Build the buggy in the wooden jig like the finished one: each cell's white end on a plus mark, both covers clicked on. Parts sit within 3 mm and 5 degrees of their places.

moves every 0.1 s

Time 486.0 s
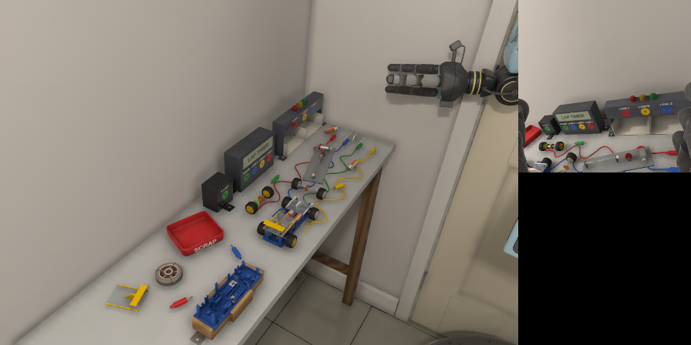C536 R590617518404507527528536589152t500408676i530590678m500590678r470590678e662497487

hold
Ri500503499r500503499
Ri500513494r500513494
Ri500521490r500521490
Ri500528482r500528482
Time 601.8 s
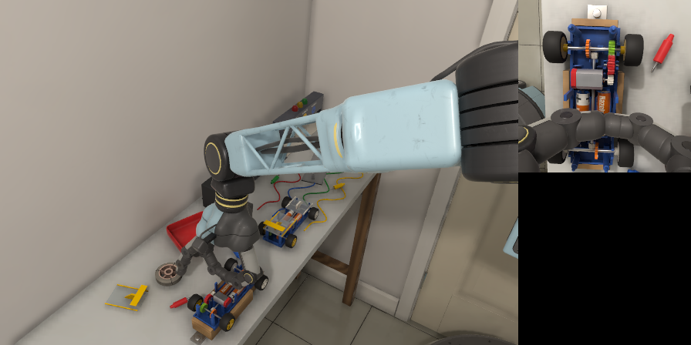C536 R484671392492598484418502557000t500490656i530596676m500506658r470607671e559546331

R507480511501501501500t500494500i500522487m500506500r500509493
R515478523502503501500t500489501i500521487m500512502r500518486e505485502
R523481537504507503500i500516489m500512502e507486499
R529486546507513505500t500493501i500511492e507488498
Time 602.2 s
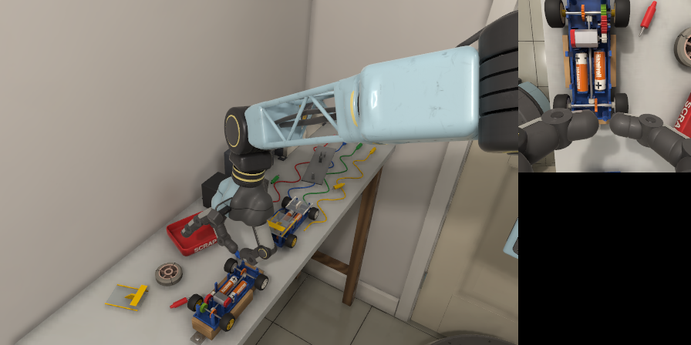C536 R491662404487599490422496563012t500481657i530619662m500516660r470621660e561539331

R532491549508519506500t500498501i500507494m500503501r500505496e506492497
R532493550507525506500r500503497e504496497
R532495551503530504500r500501499e497498506
R531497551500532502500m500499500r500501499e491499515
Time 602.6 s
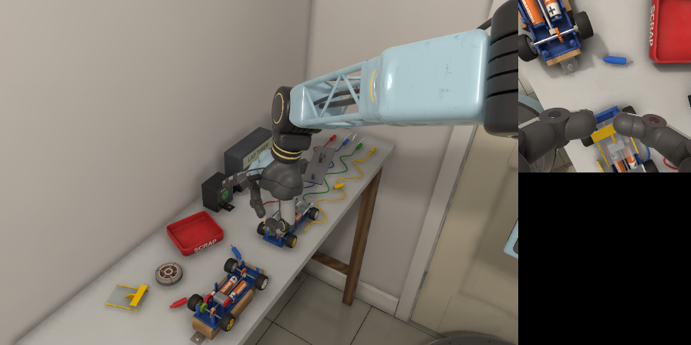C536 R503660424479598502448487584015t500480658i530624657m500518660r470624657e562536332

R530498552497533501500t500501500e486500522
R530498551496534501500e484500527
R531499551496534501500t500501500m500499500e483501531
R531500550496534501500e483502532
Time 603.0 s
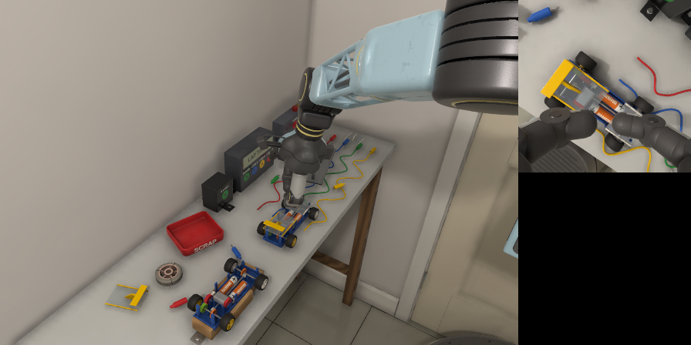C536 R518659449480598507503493600013t500481658i530624657m500517660r470625657e556535343

R530500550496534501500e483503534
R530500551496534501500e483504537
R530501551496533502500e484505539
R530502550496533502500e485505541
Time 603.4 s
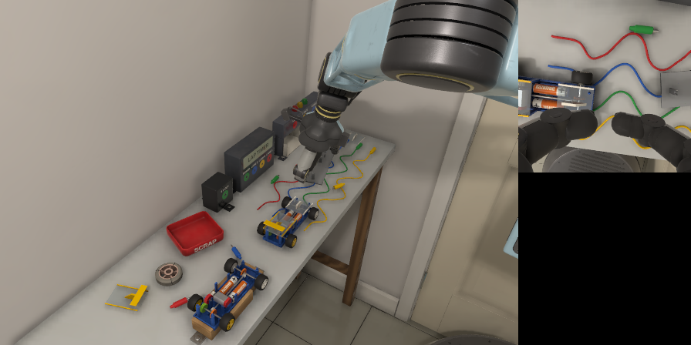C536 R530659468481598510546500589013t500481658i530624657m500517660r470625657e548537360

R530502550497533502500e486506542
R530502550497534503500e488505543
R530504550497534503500e489508545
R531505550497533503500e490510546
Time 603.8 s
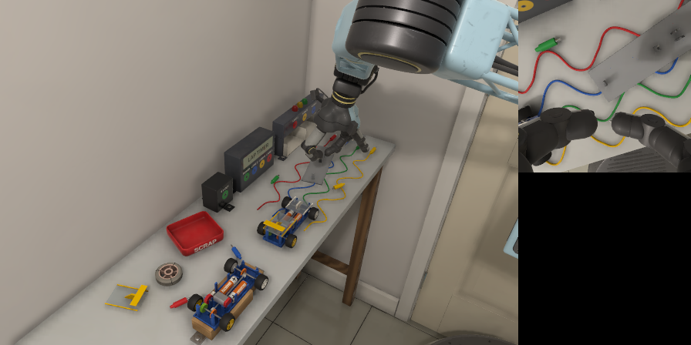C536 R543660490483598513584507554013t500481658i530624657m500517660r470625657e543539379

R530505550497533503500e492510548
R530505550497534504500e495508550
R530506550498534504500e497510549
R529506550498533503500e498513547
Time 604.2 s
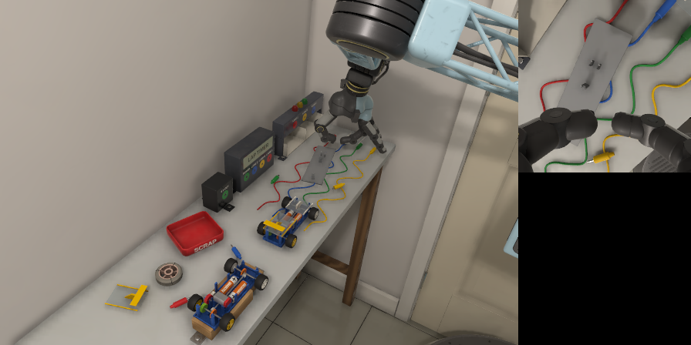C536 R556663512485598516599514506013t500481658i530624657m500517660r470625657e540543401

R528507548501532498500e496523534
R526508546503530492500e493533522
R522508540506524485500e490545509
R518508536508519481500e490545500
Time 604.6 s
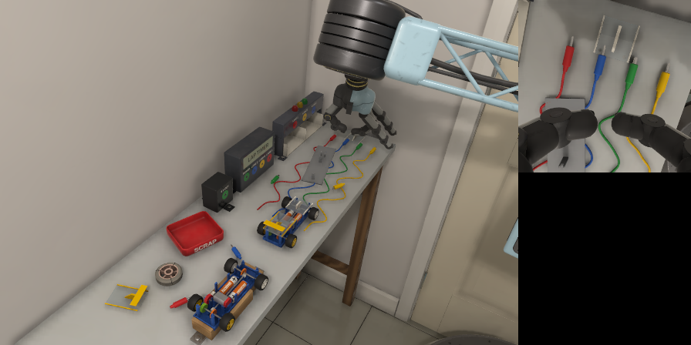C536 R568666532504598521593505463013t500481658i530624657m500517660r470625657e538556413

R518510535510516479500e494538506
R520513538510513479500e498533517
R519515536508509482500e500532521
R514514527505504489500e500530515
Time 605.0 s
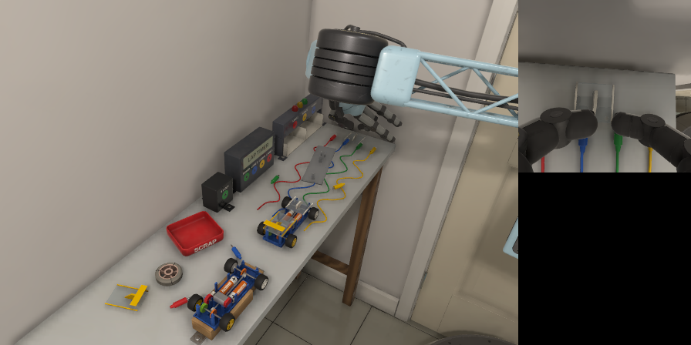C536 R578672550538588529581484443013t500481658i530624657m500517660r470625657e537571421

R508511516503501495500e500522508
R504508508502500498500e500512503
R501505503
hold
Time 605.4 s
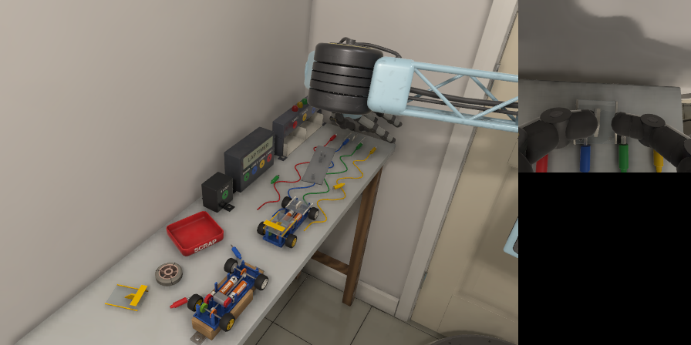C536 R580675553541586530580482443013t500481658i530624657m500517660r470625657e537577424

hold
R500508500
R501515501
R501516501
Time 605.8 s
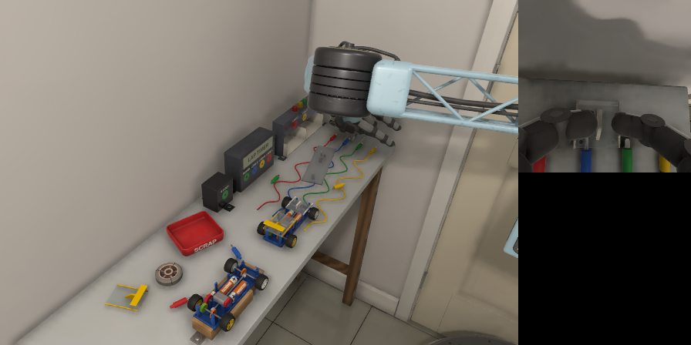C536 R580679553541586531580482443013t500481658i530624657m500517660r470625657e537579424

R500512500
R500508499
R500505500
hold
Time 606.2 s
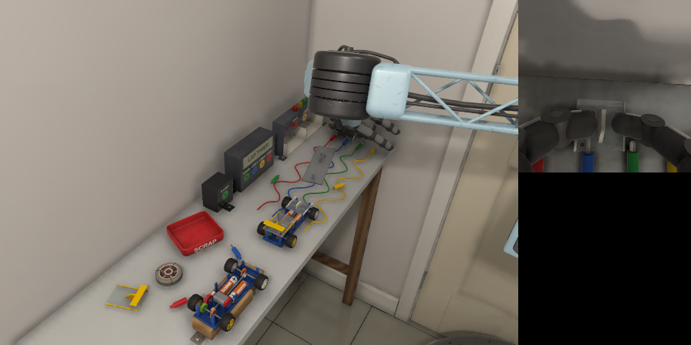C536 R580682553540586531580483443012t500482657i530624657m500517660r470625657e537581425

R501502500
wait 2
R501503500t500502501m500496500
R502504499t500504501m500495500
Rm500495500
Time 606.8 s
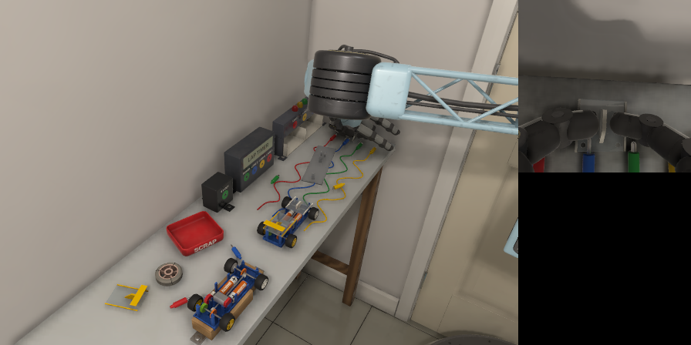C536 R580682553540586531580483443010t500483657i530624657m500515660r470625657e537581425

Rt500503501m500495500
R502503500499501499500t500503501m500494500
R502502500499501498500t500503501m500500499
R502502501499502497500t500503501
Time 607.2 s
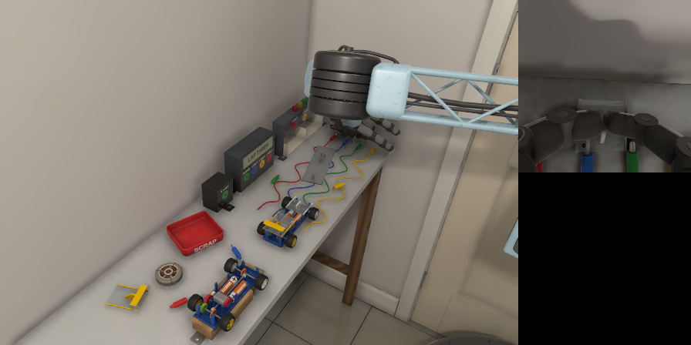C536 R580682553541586530580482442001t500487657i530624657m500511661r470625657e537581425

R502502502499503497500t500501500m500501499
R504501503499504496500t500499500i500499501m500495498r500499501
R505500504500505495500t500500499i500496504m500491496r500495504
R505500504500506494500t500502498i500493506m500489495r500493506
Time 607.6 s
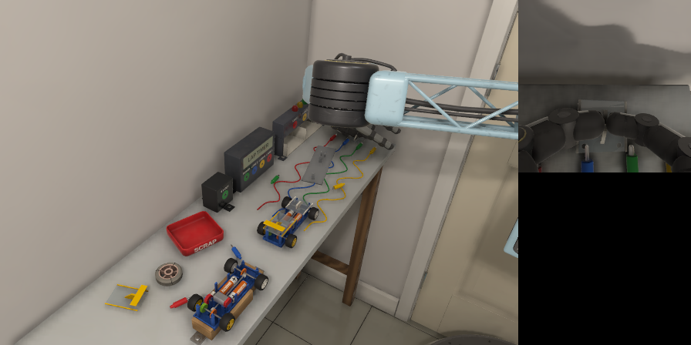C536 R581682554546584528576479439000t500488657i530624657m500511660r470624657e538586426

R504499504501507494500i500492506m500491496r500493506
R503499503501506496500i500492506r500492506
R502498502501504497500i500492506m500493497r500492506
R502494502502502498500t500503499i500492505m500494498r500492506
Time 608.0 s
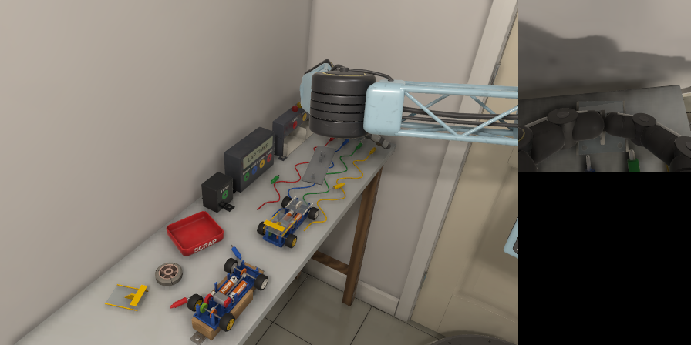C536 R583682555554581524569475432000t500487657i530615664m500509660r470615665e538592428

R501490501t500501499i500492505m500497499r500492505
R500486499501500500500i500492505m500498499e498495494
R499482497t500501499r500498501e498494494
R493475488499498501500i500498501r500498501
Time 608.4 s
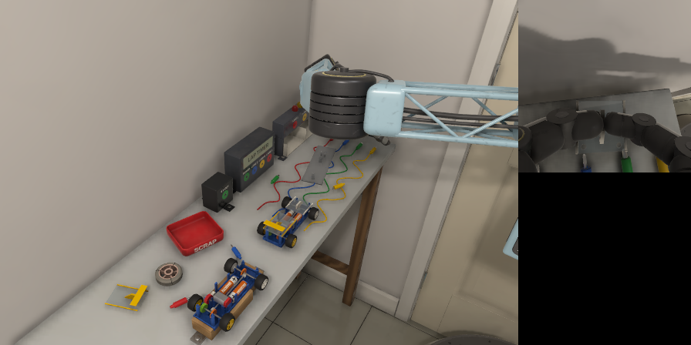C536 R583677555555580525568475431000t500486657i530606670m500509660r470606671e538591426

R486470477497496503500t500502499i500501500r500499500e493470476
R482473466494491507500i500502499m500497499r500499500e494462470
R479478461492487510500t500503499i500500501m500496498r500499500e497450468
R480482461491485511500i500496502r500497502e501442472
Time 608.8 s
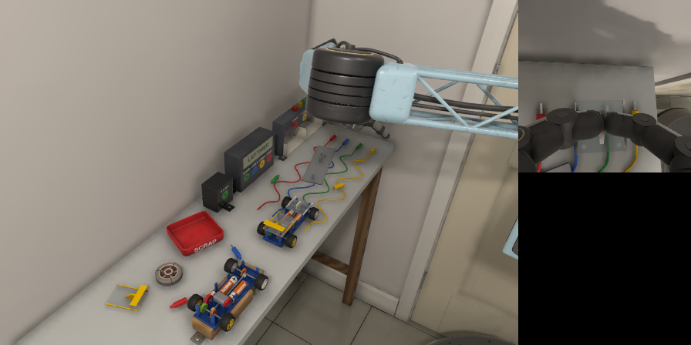C536 R575665542543587526579478442000t500486657i530606671m500509660r470605671e535573413

R481487465490483512500t500504498i500495503m500495497r500494504e506439481
R482490468490481512500t500504498m500494497r500493504e511437489
R484492469492479512500i500495502m500493497r500493503e515439492
R484492468493478512500t500504498r500496502e519439495
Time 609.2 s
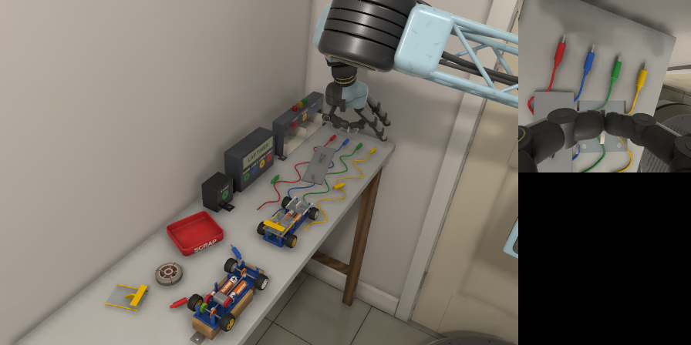C536 R567660527520595523595488470000t500487657i530601674m500509660r470598675e540547407

R484493468493476512500t500505498i500496502r500497501e522441500
R482494467494474511500i500496502r500498501
R481495465496473510500t500505497
R478495460497471508500e524456495
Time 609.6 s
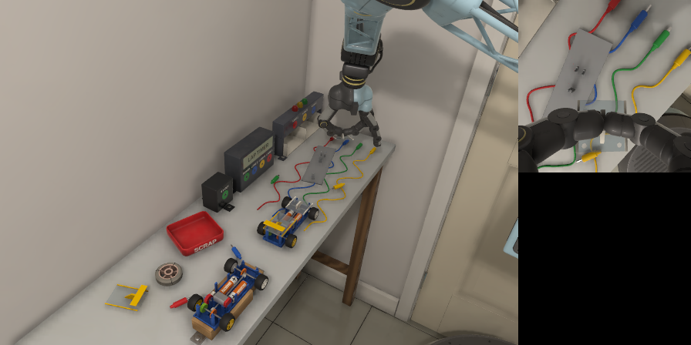C536 R558658512496598519600503508000t500487658i530596676m500509660r470595676e550522406

R476494456499467506500e521464487
R473495452501465502500
R472496451502465498500
R471498451503465497500e510485469
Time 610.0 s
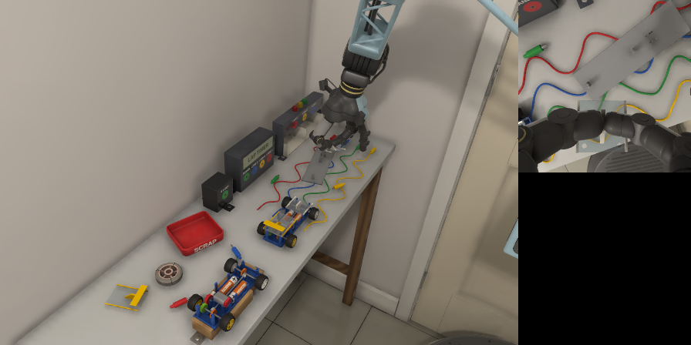C536 R547655492484598514583505556000t500487657i530595676m500509660r470595676e558509397

R471498451503465497500e509488468
R471499451503465497500e510489470
R472499451503465497500e511490472
R472500451504465497500e512490474
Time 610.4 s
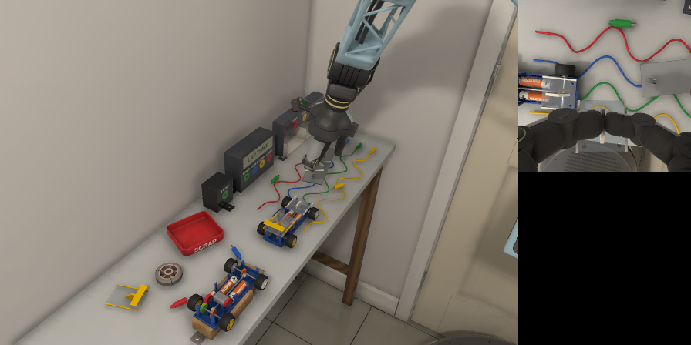C536 R535655473482598511548499587000t500487657i530595676m500509660r470595676e562505383

R471501451504465498500e511491477
R472502452502465500500e510492483
R472502452500465501500e509491491
R472502453498466503500e508490502
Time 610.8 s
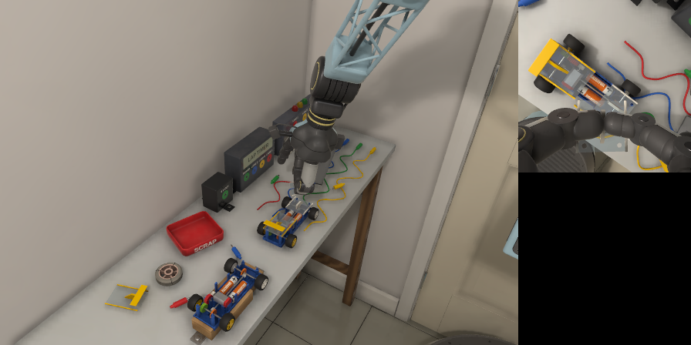C536 R521656449479598505490493599000t500487657i530595676m500509660r470595676e567501375

R473503454497466506500e505491510
R474505456495466509500e502494515
R474505456495467510500
R473507455495470511500
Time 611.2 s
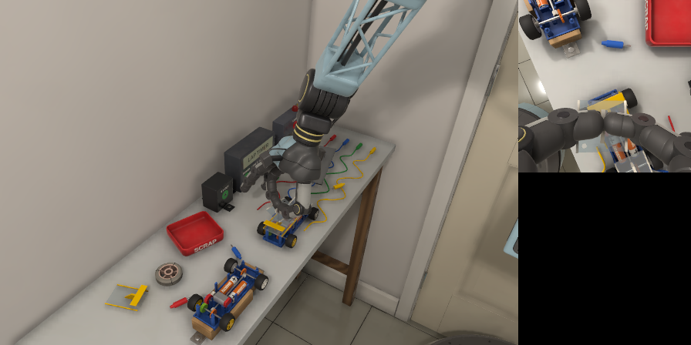C536 R511657431471595490448493585000t500487657i530595676m500509660r470595676e568499379

R471508452495473513500e491508508
R471511451495478513500e488513500
R472513452496484510500e488516494
R476514461498490507500
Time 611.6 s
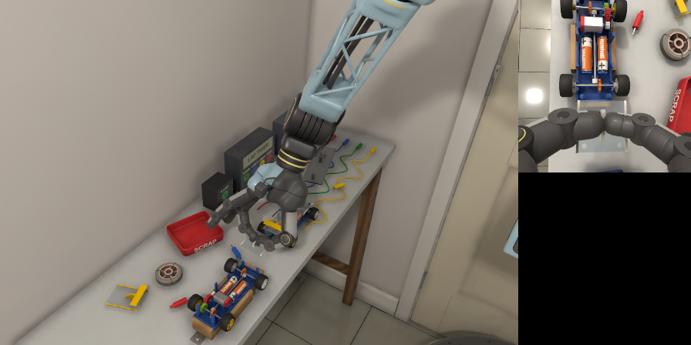C536 R497662407462588471420485559000t500487657i530595676m500509660r470595676e564504379

R484513473499495504500
R491510485
R496508493
R498505498t500504497m500496498
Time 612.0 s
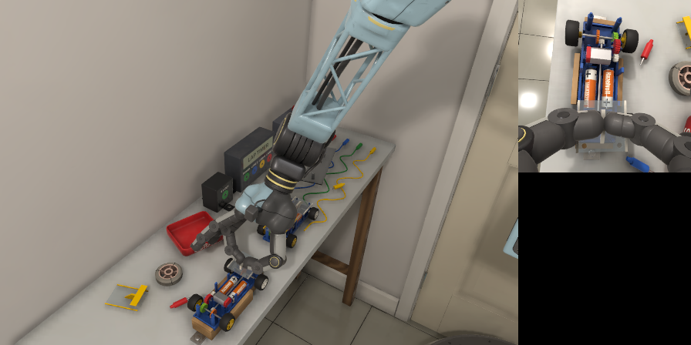C536 R492666398461587469418483555000t500487657i530595676m500509660r470595676e561508377

R499502500t500502498i500504498m500498499r500504498
Ri500507496r500507496
Ri500509495r500509496
Ri500508496r500508496
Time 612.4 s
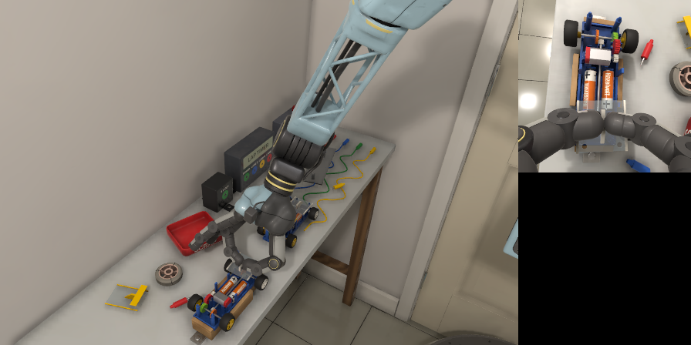C536 R491667398460586469419483555000t500487657i530600673m500509661r470601673e560508377

R501500500498501499500
R501501500495504498500i500504498r500503498
R500504501495504497500
R500506501496503498500
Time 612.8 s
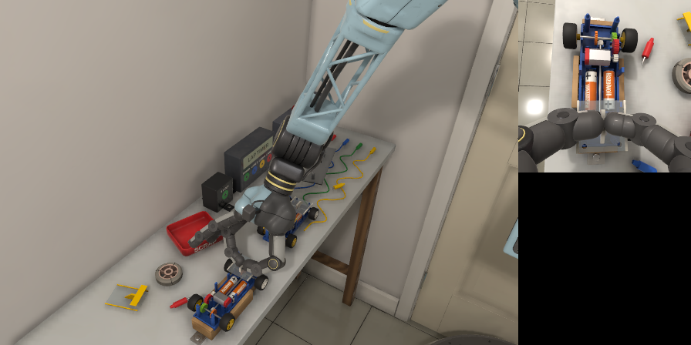C536 R492668398461586466420488559000t500487657i530606671m500509661r470606670e559509379

R500506500
R501505500
R500503500
hold
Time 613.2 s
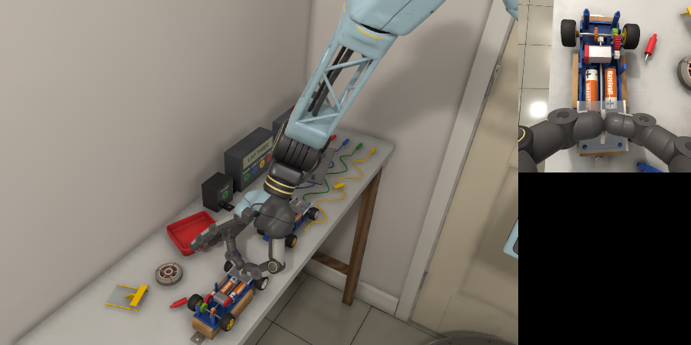C536 R492670398462585465421489560000t500487657i530607670m500509661r470607670e558511380

hold
R500500500
R500502500
R500505501
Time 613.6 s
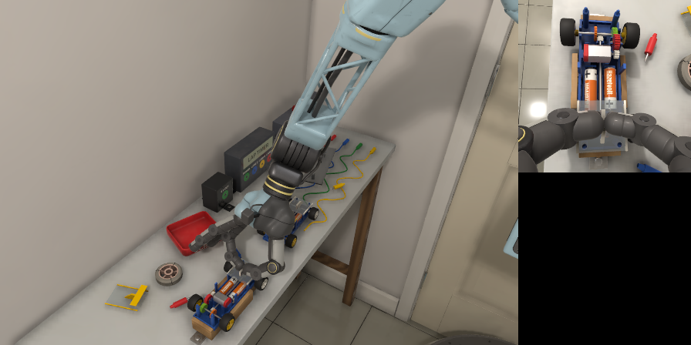C536 R492670398462585465421489560000t500487657i530607670m500509661r470607670e558511380

R501506501e496506497
R501507500t500503499m500496499
R501508500i500497501r500497502
Rt500503499i500494503m500495498r500494503
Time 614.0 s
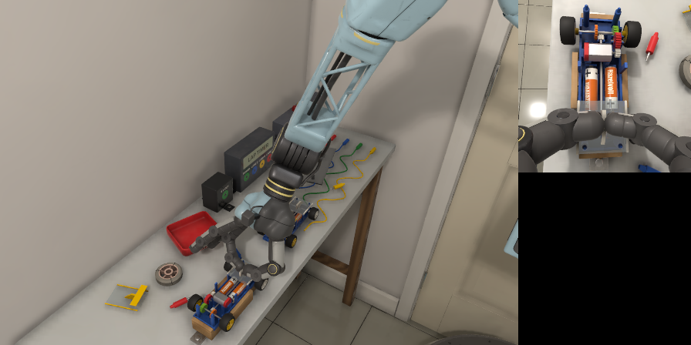C536 R492671398461585465421489560000t500487656i530605671m500510660r470606671e557513379

R500507501t500504499i500493504m500494498r500492504
R500506500i500493504m500493498r500493504
R500502501i500494503m500491497r500494503
R500499501i500495502
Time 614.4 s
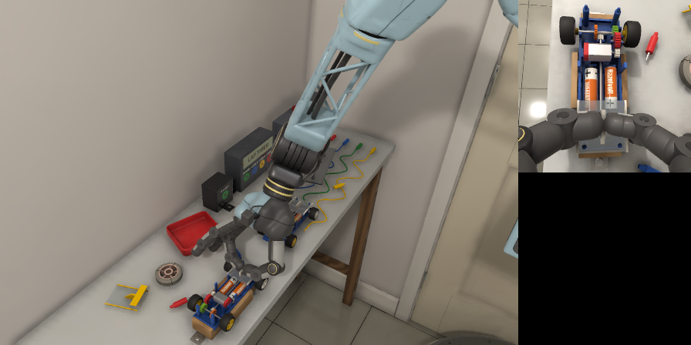C536 R492671398462585465421490561000t500487656i530598675m500509660r470598675e557512379

R500496500m500492496r500497501
R501495500
R501496500t500504499m500495497
Rt500502499i500503499m500497498r500503499
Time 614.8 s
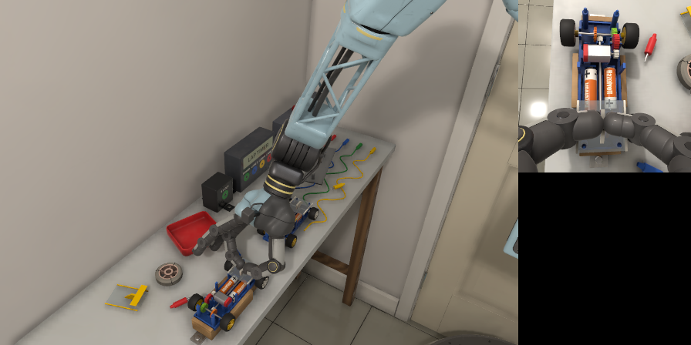C536 R492670398462585465421489560000t500487658i530595676m500509660r470595676e558511380

Ri500507497r500507497
R500499500i500509496r500509496
Ri500508496r500508496
hold
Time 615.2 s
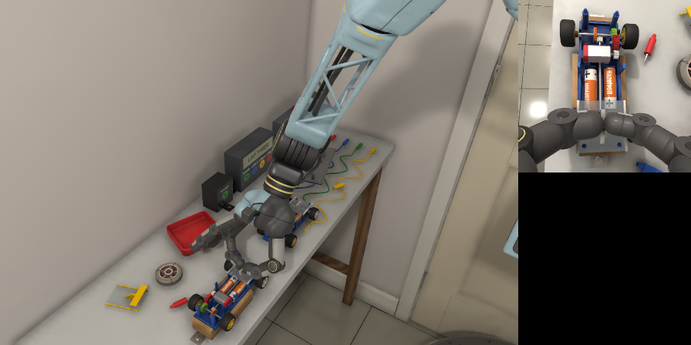C536 R492670398462585465421489560000t500487657i530603672m500509660r470603672e558511380

hold
R500502500i500502498r500502499
R500504500
hold
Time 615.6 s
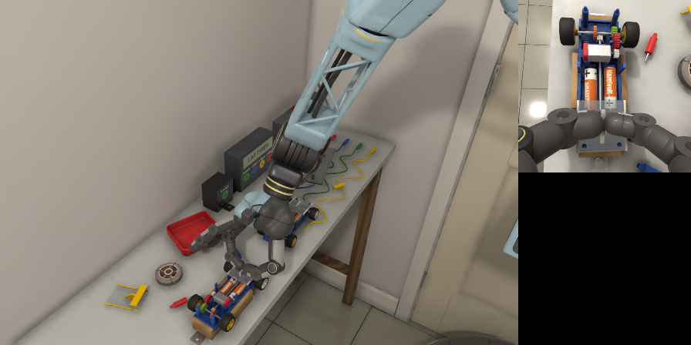C536 R492671398462585465421489560000t500487657i530606670m500509660r470607670e557512380

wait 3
Rt500501499m500498499
Rt500500501m500499500
Rt500499500m500501500
Rt500499500
Rt500498500m500501500
Rm500502500
Rt500494500i500501499m500506500r500501499
Ri500509494m500507499r500509494
Rt500496500i500511493m500505499r500513491
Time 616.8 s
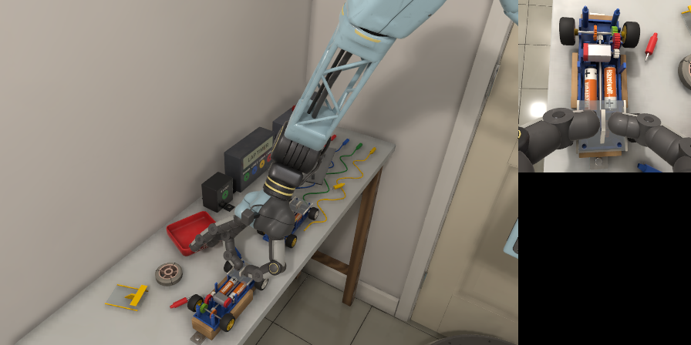C536 R492671398462585465421489560009t500482658i530608668m500515661r470608669e557512380

Rt500499500i500510493r500514490
Ri500508494r500509492
Ri500507495r500506495
R500496500
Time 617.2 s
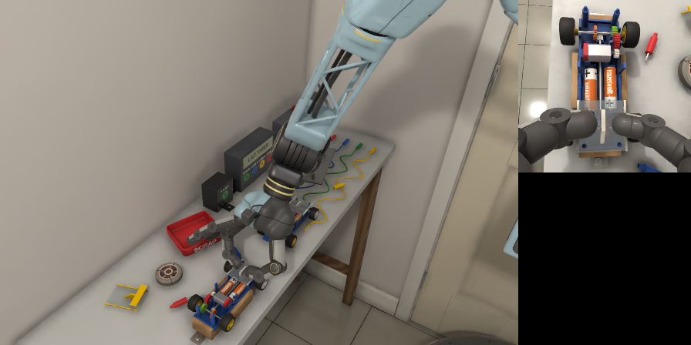C536 R492671398462585465421489560013t500481657i530619661m500517660r470621660e557512380

R500490500i500504497r500505496
R498480500503498501500
R492469499507494503500e519479488
R485468497513489505500i500501499e520480479
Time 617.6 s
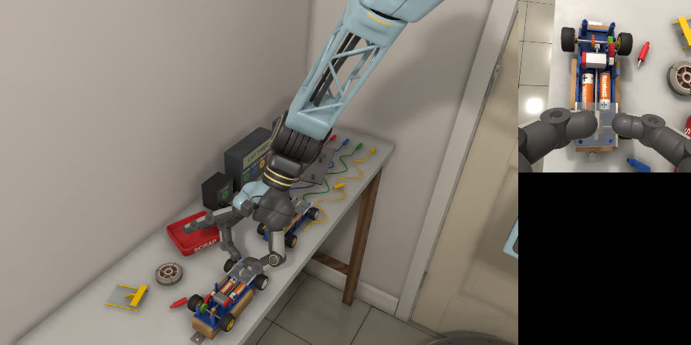C536 R490663398461586467419485557013t500481658i530624658m500517660r470625657e562506378

R478477496520483507500e516488473
R473488495524479508500e510498469
R472496495525478508500e505506468
R472500495525477507500e501511469
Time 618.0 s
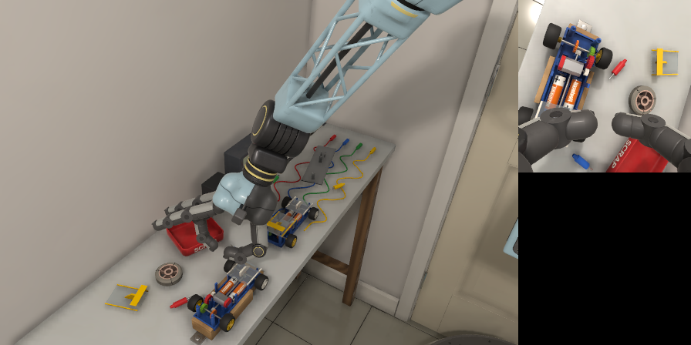C536 R481656397459589482411465528013t500481658i530625657m500517660r470625657e567504365

R472503495525476506500e498515471
R471506495523475505500e495518475
R470508495521473504500e491521480
R469510496518471502500e488524486
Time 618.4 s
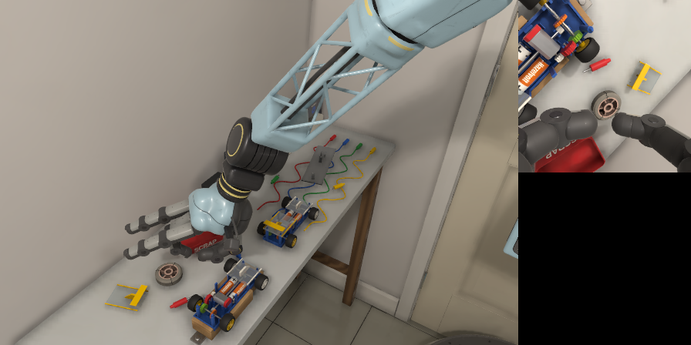C536 R468657395455589497413456480013t500481658i530625657m500517660r470625657e565511355

R469511496516470498500e485528490
R469511497513471494500e482533492
R470510497510472490500e479538493
R472511498508472487500e477542499
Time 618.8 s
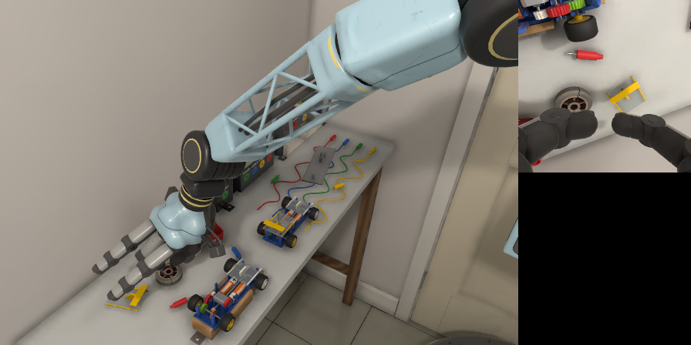C536 R454663393464593498433472431013t500481658i530625657m500517660r470625657e557526351

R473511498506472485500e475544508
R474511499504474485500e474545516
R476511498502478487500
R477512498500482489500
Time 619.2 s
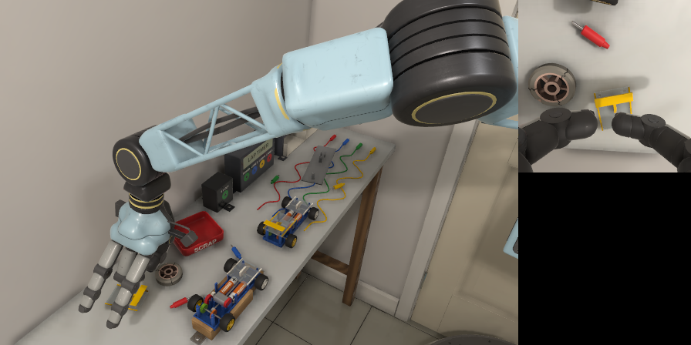C536 R443668392487599495461490408013t500481658i530625657m500517660r470625657e546545356

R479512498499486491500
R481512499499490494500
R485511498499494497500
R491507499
